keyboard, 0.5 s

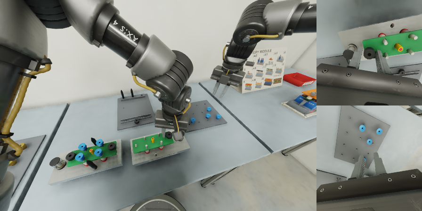R 290 307 412, 0 100 0, 77 0 -64, 24. L 46 388 238, 0 100 0, -99 0 15, 34. Base. Head 1 43. Camera 1351, 0 68 73, 100 0 0

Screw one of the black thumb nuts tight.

L> q58
